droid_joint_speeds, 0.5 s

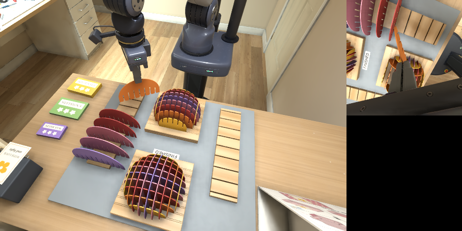R joints 16 27 85 0 68 38, 486 -122 1057, 1 0 -100, -81 -59 0, 1. Torso joints 542. Base. Camera 879 85 1441, -59 -14 -80, -25 97 2

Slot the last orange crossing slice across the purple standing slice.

[-0.47, -0.23, 0.19, 0.01, 0.05, -0.65, 1.00, 0.000, 0.000, 0.000, 0.000]
